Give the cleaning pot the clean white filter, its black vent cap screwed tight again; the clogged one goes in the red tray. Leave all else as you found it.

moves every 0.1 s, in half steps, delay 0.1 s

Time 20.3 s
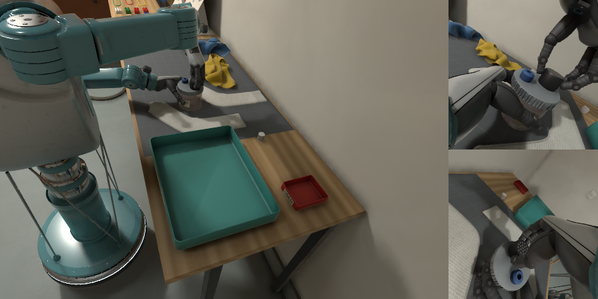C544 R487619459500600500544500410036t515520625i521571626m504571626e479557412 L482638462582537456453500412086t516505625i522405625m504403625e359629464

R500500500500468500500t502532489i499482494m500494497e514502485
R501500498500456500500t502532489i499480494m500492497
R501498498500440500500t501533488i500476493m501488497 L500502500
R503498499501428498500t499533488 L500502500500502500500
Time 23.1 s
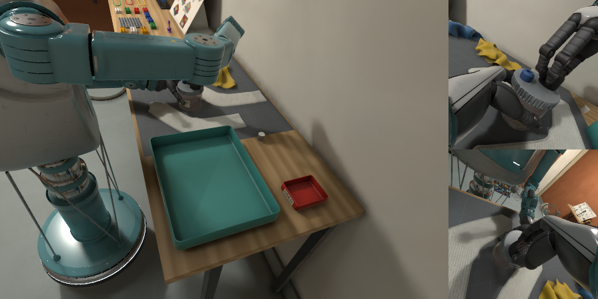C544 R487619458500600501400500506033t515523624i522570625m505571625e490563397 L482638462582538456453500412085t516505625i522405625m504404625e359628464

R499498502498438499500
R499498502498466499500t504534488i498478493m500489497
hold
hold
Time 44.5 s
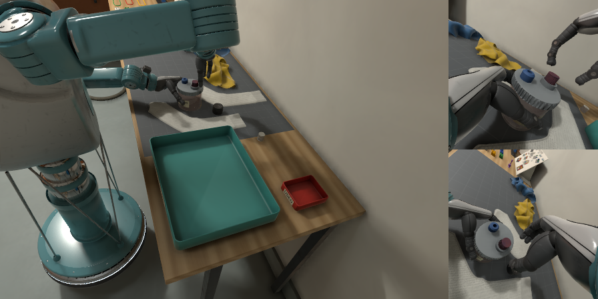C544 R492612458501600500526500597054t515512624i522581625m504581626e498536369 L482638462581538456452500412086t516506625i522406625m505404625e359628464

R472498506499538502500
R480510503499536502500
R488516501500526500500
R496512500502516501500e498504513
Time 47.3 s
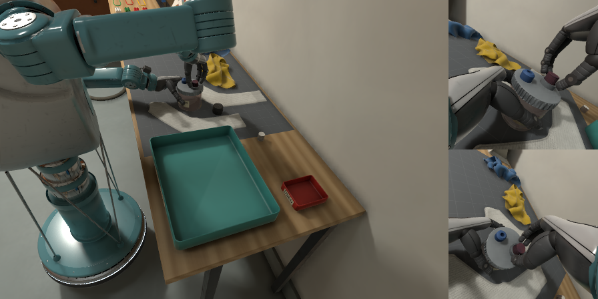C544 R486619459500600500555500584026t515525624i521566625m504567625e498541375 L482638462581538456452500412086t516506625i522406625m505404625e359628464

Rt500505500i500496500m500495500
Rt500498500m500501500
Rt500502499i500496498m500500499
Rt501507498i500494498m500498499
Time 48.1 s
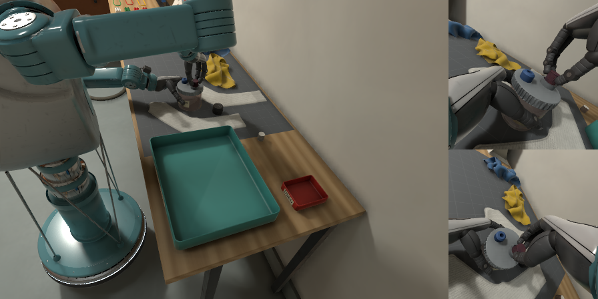C544 R487616458500600500555500584018t515530624i521562625m504562625e498540375 L482638462581538456452500412086t516506625i522406625m505404625e359628464

R523474476500502500500m500498499
R542478456500506500500m500497499e505480446 Le501502498
R559486438500510500500e507486429
R569494425500512500500e504496417
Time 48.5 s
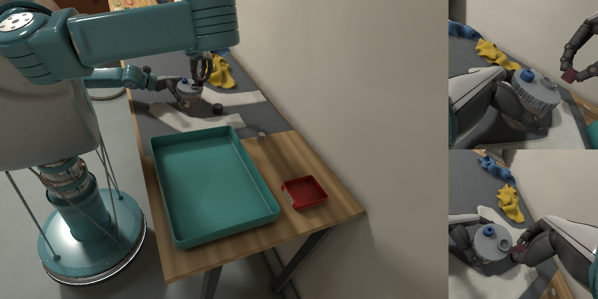C544 R495612450500600501558499582017t515529624i522562625m504562625e499536364 L482638462581537456452500412086t516506625i522406625m505404625e359629464

R574500421499514502500e501504413
R576502422500518500500e498510420
R573506423498520499500e498520420
R573506423498524499500e492528422
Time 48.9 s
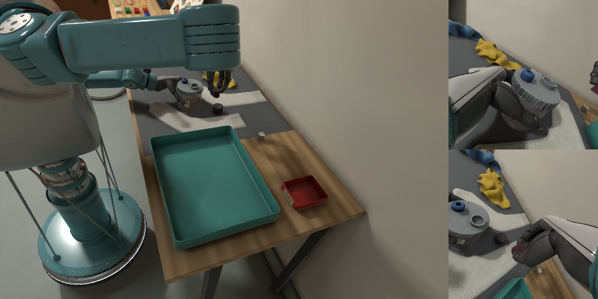C544 R510612433500600501567500574017t515529624i522562625m504561625e499538346 L482638462581538456452500412086t516506625i522406625m505404625e359629464

R574510421500528500500e490526432 Lt498467502
R576512422500530500500
R576514422498530499500
R574512421498530499500e485528450
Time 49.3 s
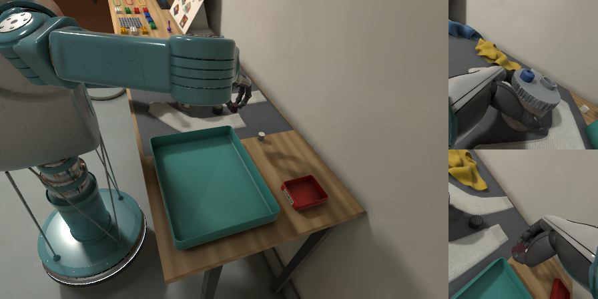C544 R526615417500600500581500558017t515529624i522561625m504561625e496543333 L482638462581537456452500412086t516506625i521406625m505404625e359628464

R574514421500532500500
R574516421500532500500
R575516424498532499500
R573518423498530499500
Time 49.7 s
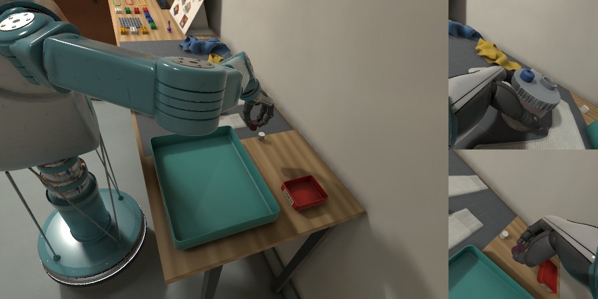C544 R541618400500600500592500538017t515529624i522561625m504561625e493548324 L482638462581538456452500412086t516506625i521406625m505404625e359628464

R573520423500530500500
R572520424500528500500e495508488
R572522424501524498500e498506495
R572524424499520497500e500502500
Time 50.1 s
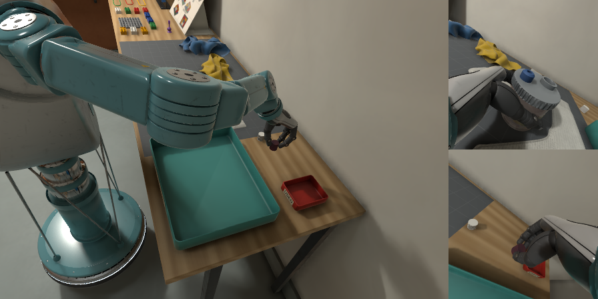C544 R556622383500600500598500519017t515529624i522561625m504561625e492550322 L482638462581537456452500412086t516506625i522406625m505404625e359629464

R572526424498518499500e504508506
R570528428500516500500t501509498i499493498m501497499e507512513
R563532433500512500500e507520513
R552532446499510497500e505526512
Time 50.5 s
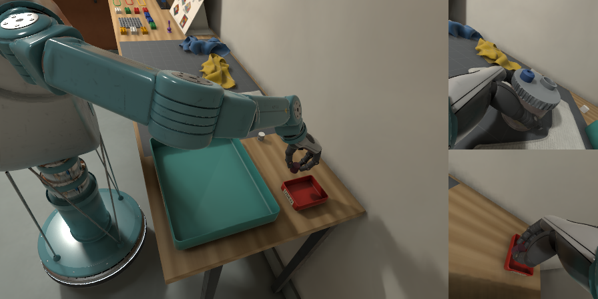C544 R572629366499600500600501507017t515529624i521561625m504561625e493552324 L482638462581537456452500412086t516506625i521406625m505404625e359628464

R539534459e506522514
R522528478500504500500
R510522489t501506499i499495499m500498499
Lt497468502
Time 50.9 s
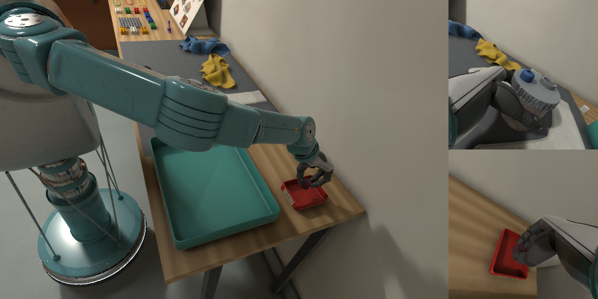C544 R576634362499600500600501504018t515529624i521561626m504561625e494556327 L482638462581538456452500412086t516506625i521406625m505404625e359629464

R500504500
hold
hold
hold
R504502497
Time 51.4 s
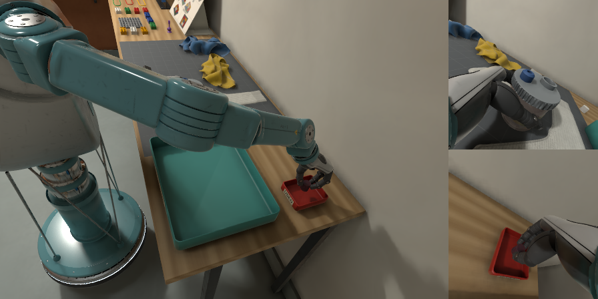C544 R576634362500600500600500504018t516529624i521561626m504561625e494556327 L482638462581538456452500412086t516506625i521406625m505404625e359629464

R506504496
R506506496
R504508497
R501512498
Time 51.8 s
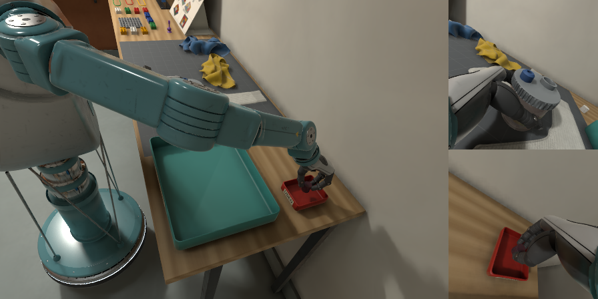C544 R577635361500600500600500504018t516529624i521561626m504561625e495557328 L482638462581538456452500412086t516506625i521406625m505404625e359629464

R499514502
R499512502
R500510500
R500512500
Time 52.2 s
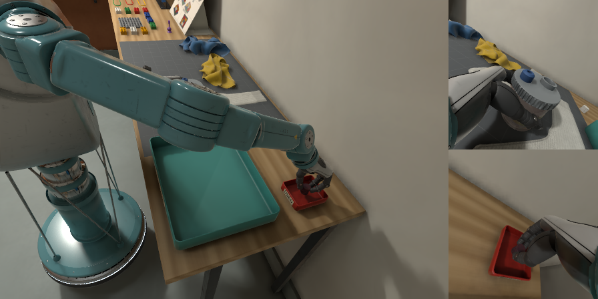C544 R577638361500600500600500504018t516529624i521561626m504561625e495558328 L482638462581538456452500412086t516506625i521406625m505404625e359629464

R500512500
R500512500
R500512500
R502510501
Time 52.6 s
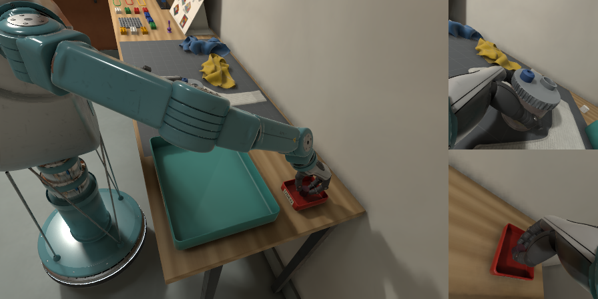C544 R577641361500600500600500504018t516529624i521561626m504561625e495559329 L482638462581538456452500412086t516506625i521406625m505404625e359629464

R502506501
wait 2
Rt501505499i500497499m500499500
R498500499t500501500i500499500
Rt500499500i500501500m500501500
Rt500498500i500501500m500502500
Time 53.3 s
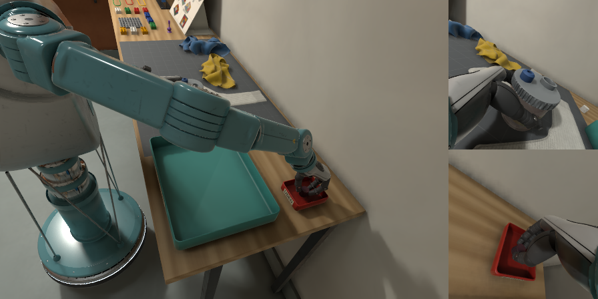C544 R577641361500600500600500504019t516528624i521562626m504562625e495559329 L482638462581537456452500412086t516506625i521406625m505404625e359629464

Rt500498500i500502500m500503500
Rt500497500i500503500m500503500
Rt500494500i500509500m500507500
R502498501t500492500i500511500m500510500
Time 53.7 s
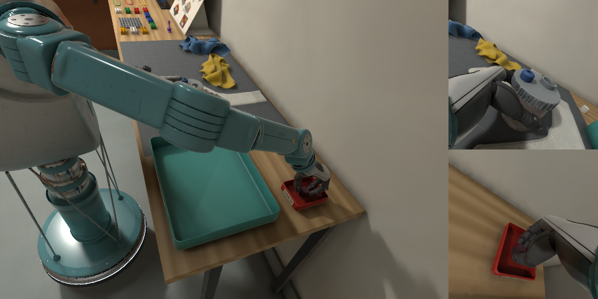C544 R577641361500600500600500504027t515524624i521566626m504566625e495560329 L482638462581537456452500412086t515506625i521406625m505404625e359629464

R502484501t500494500
R501468503t500497500
R491458518m500502500
R483458538
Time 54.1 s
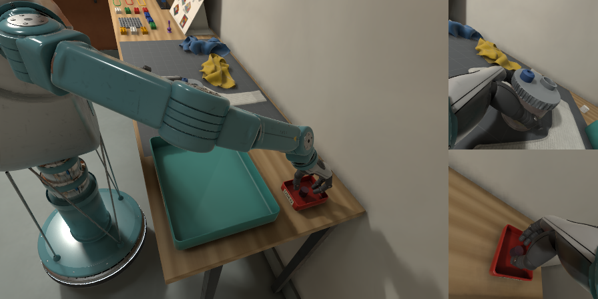C544 R577637362500600500600500504041t515519624i521575626m504574625e495557327 L482638462581538456452500412086t515506625i521406625m505404625e359629464

R472466564
R463476582e504480513
R457484593e510486525
R457490595e512492533
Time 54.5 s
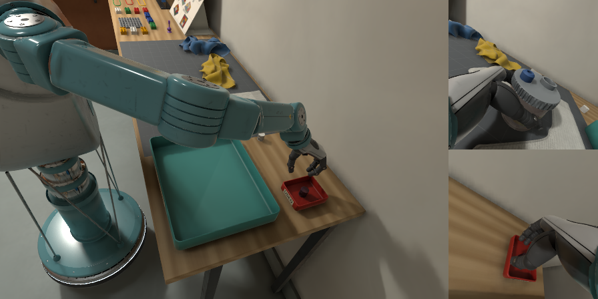C544 R570630376500600500600500504041t515519624i521575626m504575625e496554330 L482638462581538456452500412086t515506625i521406625m505404625e359628464

R457496595500500500500e515496541
R457498595e516494548
R457504595e515498555
R457508595e514502561
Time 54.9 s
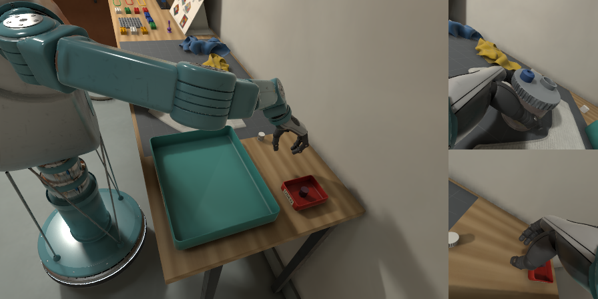C544 R560629399500600500600500504041t515519624i521575626m504575625e499553340 L482638462581538456452500412086t515506625i521406625m505404625e359629464

R458514591e512506564
R462518584e509508563
R468524567
R476526551
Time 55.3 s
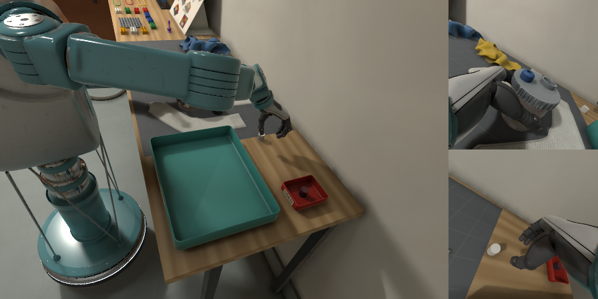C544 R553632414500600500600500504041t515519624i521575626m504575625e501555353 L482638462581538456452500412086t515506625i521406625m505404625e359628464

R486524529
R493520514
R498512504
hold
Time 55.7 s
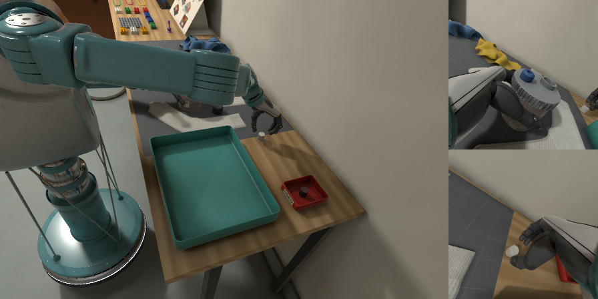C544 R550637420500600500600500504041t515519624i521575626m504575625e501557357 L482638462581538456452500412086t515506625i521406625m505404625e359628464

R502500501
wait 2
R503502499
R504506500
R505510503
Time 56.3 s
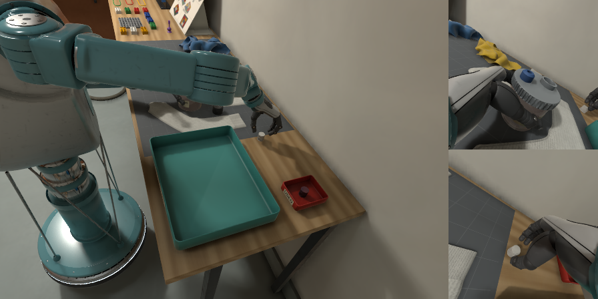C544 R550637420500600500600500504041t515519624i521575626m504575625e501558357 L482638462581538456452500412086t515506625i521406625m505404625e359628464

R504512502
R502512501
R500512500
R500512500 Lt496468502i500528499
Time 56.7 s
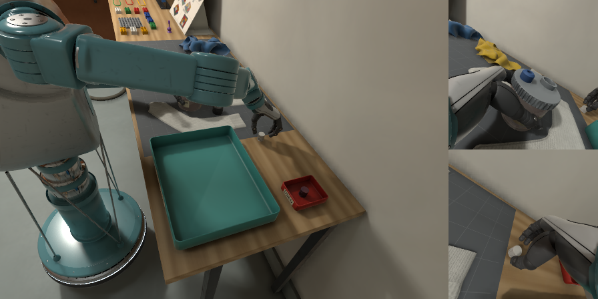C544 R551640420500600500600500504041t515519624i521575626m504575625e501559358 L482638462581538456452500412086t515506625i521406625m505404625e359628464

R500512500
R500512500
hold
hold
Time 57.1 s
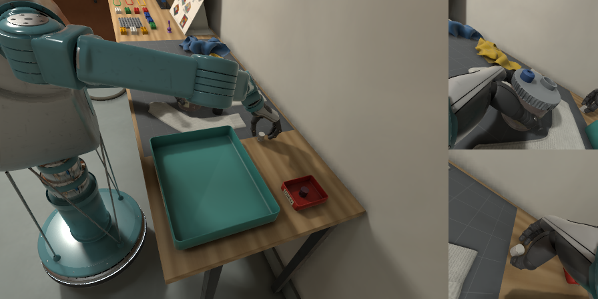C544 R551642420500600500600500504041t515519624i521575626m504575625e501560358 L482638462581538456452500412086t515506625i522406625m505404625e359628464

Lt497468502
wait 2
Rt500506500i500493499m500495500
Rt500512500i500487499m500489500
Rt500512500i500487500m500489500
Rt500501500i500499500m500501500
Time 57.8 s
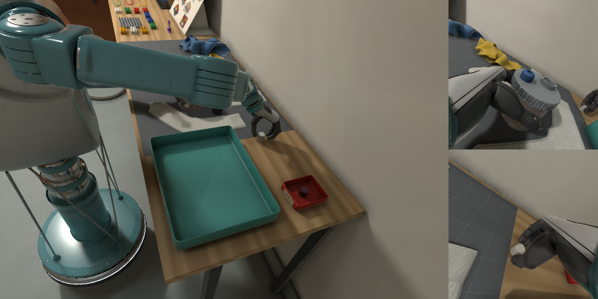C544 R551642420500600500600500504026t515526624i521566625m504568625e501560358 L482638462581538456452500412086t515506625i522406625m505404625e359628464

Rt500504499i500497499m500499500
Rt501508498i500495498m500499499
R499494502m500496499 Li498528499
R496482503
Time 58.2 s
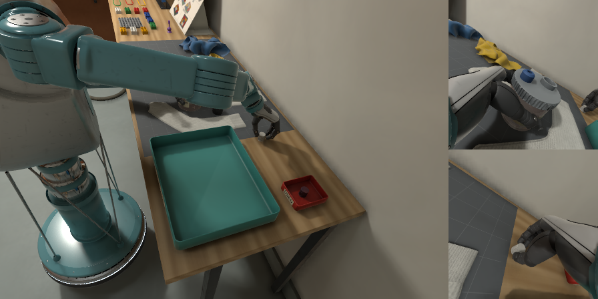C544 R551642420500600500600500504019t515530624i521563625m504565625e501560358 L482638462581538456452500412086t515506625i522406625m505404625e359628464

R487466509e502476496 Lt498468502
R470454519i499494499m500499500e502468501
R452448529
R434446538t501507498m500498500 Lm499516499
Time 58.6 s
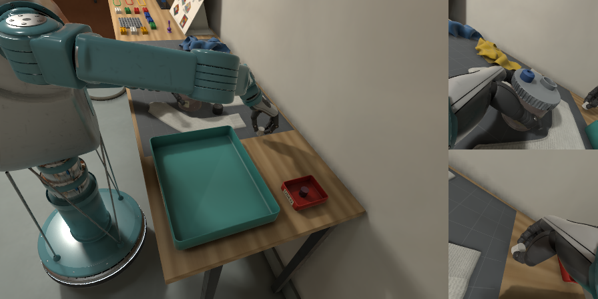C544 R545633424500600500600500504018t515530624i521563625m504564624e501555358 L482638462581538456452500412086t515506625i522406625m505404625e359628464

R423448546t501508498i500493498
R418450551t501509498i500492498
R417456550e497472537
R417458550m500497500e495472545
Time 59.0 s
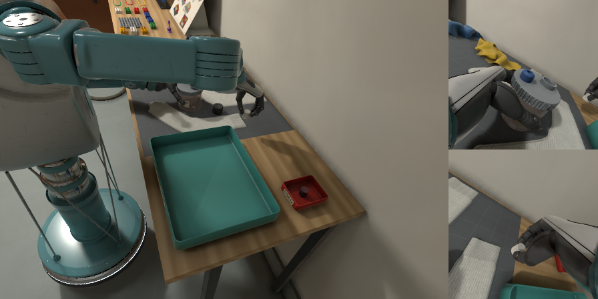C544 R530623433500600500600500504018t515531624i521563626m504563625e501550363 L482638462581537456452500412086t515506625i521406625m504405625e359628464

R416464551e493478550
R413466552e490482555
R413468552e486486563
R413470552e483486565
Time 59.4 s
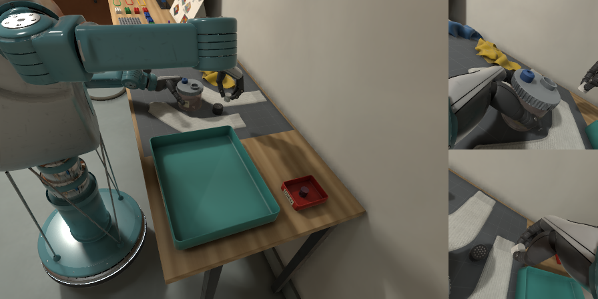C544 R510615445500600500600500504017t515530624i521563626m504562625e499546375 L482638462581537456452500412086t515506625i521406625m504405625e359629464

R413476552e478490570
R415484549e475492568
R425494545e475498563
R439506536
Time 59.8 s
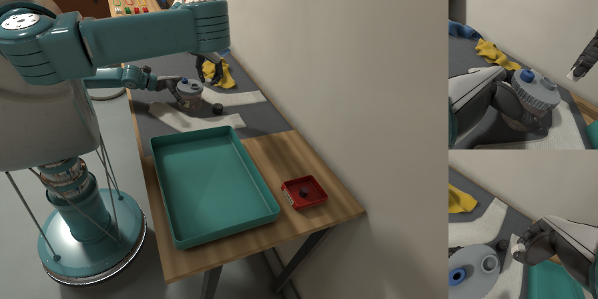C544 R494611454500600500600500504017t515530624i521563626m504562625e494544389 L482638462581538456452500412086t515506625i521406625m504405625e359629464

R458516526
R479520514
R494518504
hold
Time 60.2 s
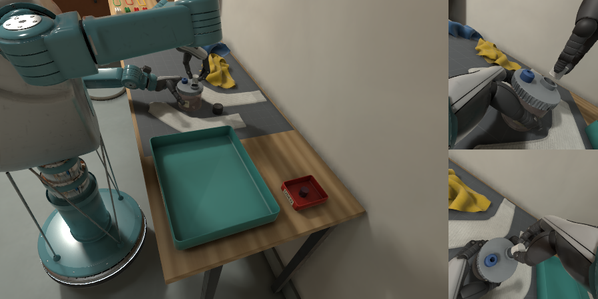C544 R487614459500600500600500504017t515530624i521563626m504562625e492546394 L482638462581537456452500412086t515506625i521406625m504405625e359629464

R500502500
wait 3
R500504500 Lt497468502
R502506501
R502508501
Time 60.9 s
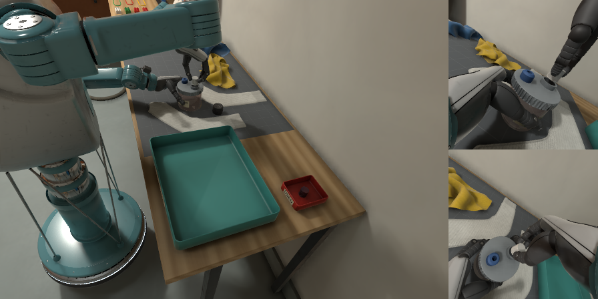C544 R487615459500600500600500504017t515530624i521563626m504562625e492547394 L482638462581537456452500412086t515506624i521406625m504405625e359629464

R500508500
R500510500
R499510502
R500508500
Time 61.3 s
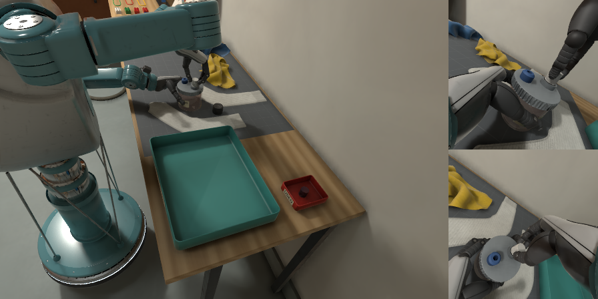C544 R487617459500600500600500504017t515530624i521563626m504562625e492548395 L482638462581537456452500412086t515506624i521406625m504405625e359629464

R500508500
R500510500 Li499527499
hold
R500504500m500497498
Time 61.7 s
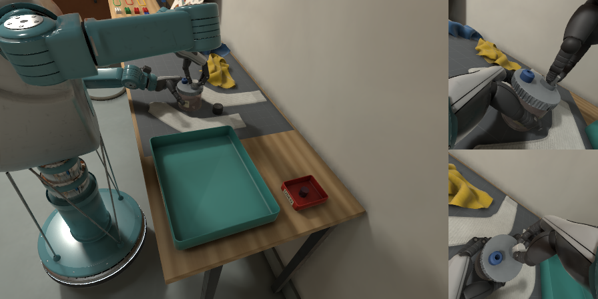C544 R487619459500600500600500504017t515530624i521563626m504562625e492549395 L482638462581537456452500412086t515506624i521406625m504405625e359629464

Lm501515499
hold
Rt501506498i500495498m500499499
Rt501505499i500496499
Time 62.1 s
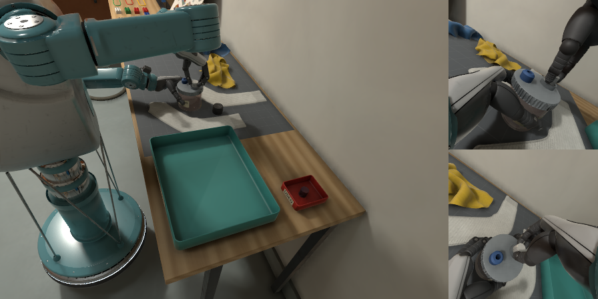C544 R487619459500600500600500504017t515530624i521562625m504562624e492549395 L482638462581537456452500412086t515506625i521406625m505405625e359629464

R500500500t500502500i500499500m500499500
R500498500t500500501i500501500m500501500
Rt500499500i500501500
Rt500499500i500502500m500502500
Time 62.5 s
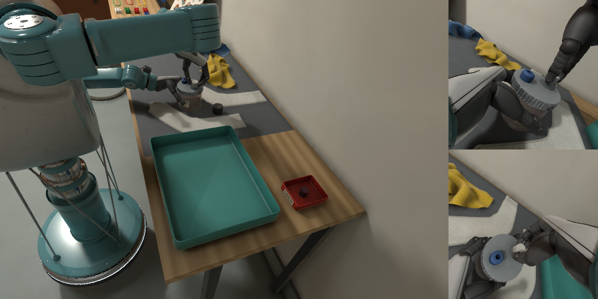C544 R486619459500600500600500504020t515528625i521564626m504563624e492549395 L482638462581537456452500412086t515506625i522406625m505405625e359629464

Rt500498499i500503500m500503500
Rt500495500i500507500m500506501
Rt500489500i500511500m500511501
R502498501t500486500i500515500m500515501
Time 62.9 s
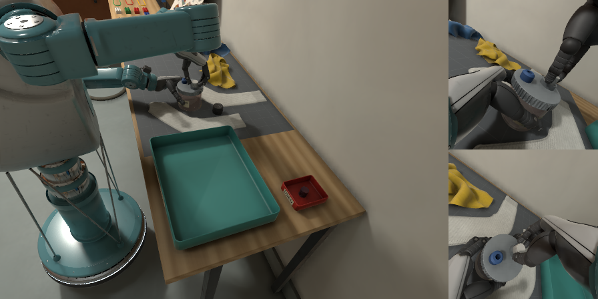C544 R486619459500600500600500504028t515525624i521569626m504568625e492549395 L482638462581537456452500412086t515506625i522406625m505405625e359629464

R500484500i500511500
R500470500500498500500
R502468501500490500500
R504474500500480500500e505472480
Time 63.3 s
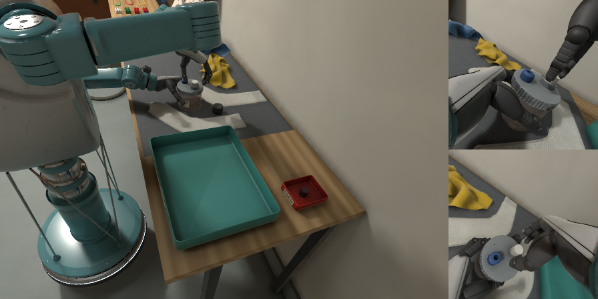C544 R487614459500600500600500507053t515513624i522581626m504581626e492547394 L482638462581537456452500412086t515506625i522406625m505405625e359629464

R508480497500470500500e510474471
R512482499500464500500
R517490497500462500500
R521492497500462500500
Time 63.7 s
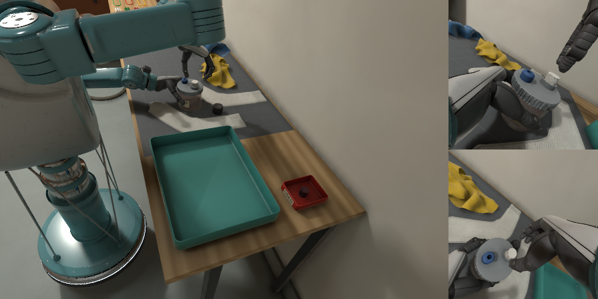C544 R488611459500600500596500528054t515513624i522581626m504581626e495543387 L482638462581537456452500412086t515506624i522406625m505405625e359628464

R522500496500462500500
R524508497500464500500
R527514496500464500500
R530518495500462500500
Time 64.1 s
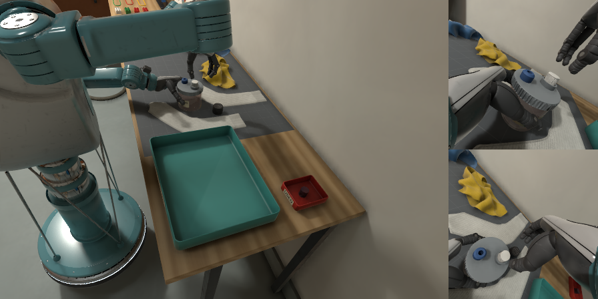C544 R493611458500600500585500552054t515513624i521581626m504581626e498543378 L482638462581537456452500412086t515506624i522406625m505405625e359628464

R531520496502462501500
R531524496502464501500e509506460
R528528494500464500500
R527528496500462500500
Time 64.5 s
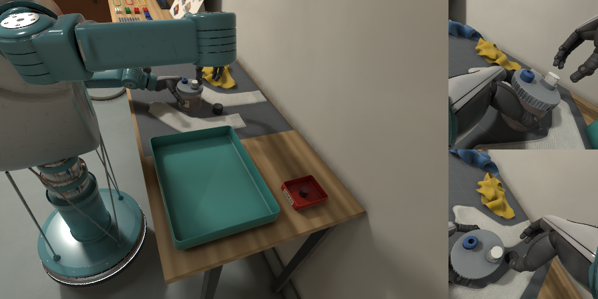C544 R499616457500600500568500574054t515513624i521581626m504581626e500545370 L482638462581537456452500412086t515506624i522406625m505405625e359628464

R524530497499462502500
R524530497500462500500
R521530497500462500500
R520530497500462500500
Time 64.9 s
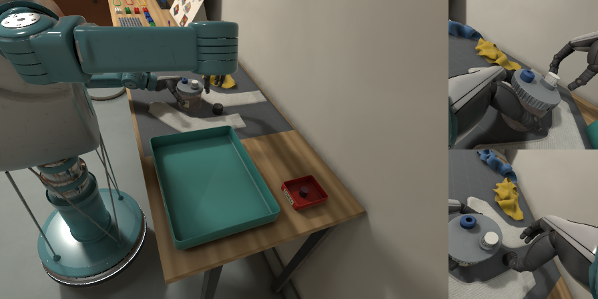C544 R504622456500600500545500589054t515513624i521581626m504581626e501548366 L482638462581537456452500412086t515506624i522406625m505405625e359628464

R515530497500462500500
R514528498500464500500
R512526499500464500500
R510524498500462500500
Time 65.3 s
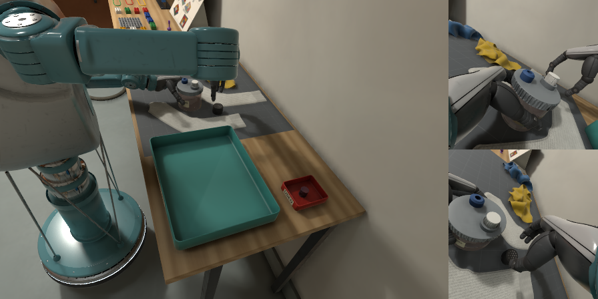C544 R508628456500600500520500598054t515513624i521581626m504581626e501551366 L482638462581537456452500412086t515506624i522406625m505405625e359628464

R509522500500462500500
R507520499501462498500
R504520500501460498500
R503518499500460500500e496536512
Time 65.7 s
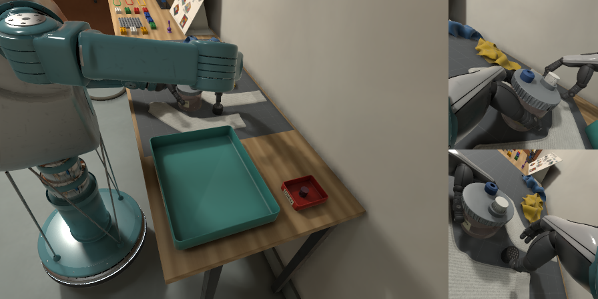C544 R509632455500600500492500600054t515513624i521581626m504581626e501560366 L482638462581537456452500412086t515506624i522406625m505405625e359628464

R503514499500462500500
R502510501500466500500
R500510500500476500500
R500508500500486500500
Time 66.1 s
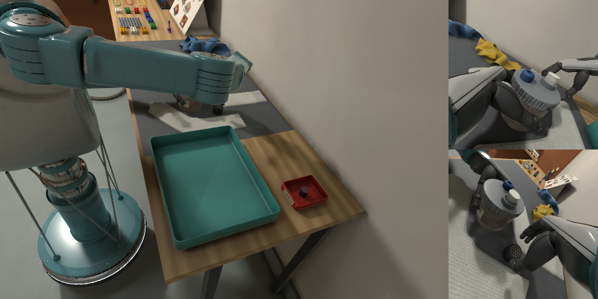C544 R510635455500600500467500594054t515513624i521581626m504581626e500565369 L482638462581538456452500412086t515506624i522406625m505405625e359629464

R500504500
R500502500500498500500
hold
hold
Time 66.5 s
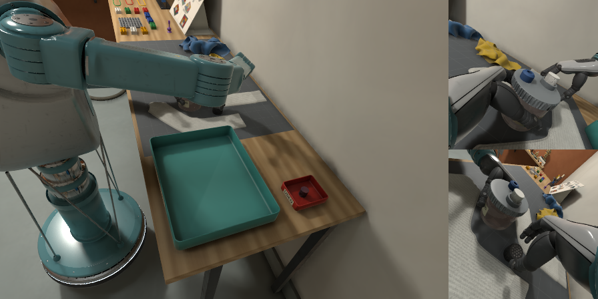C544 R510636455500600500463500593054t515513624i521581626m504581626e499566370 L482638462581537456452500412086t515506624i522406625m505405625e359629464

R502504501
R504510502
R502514501
R502516501
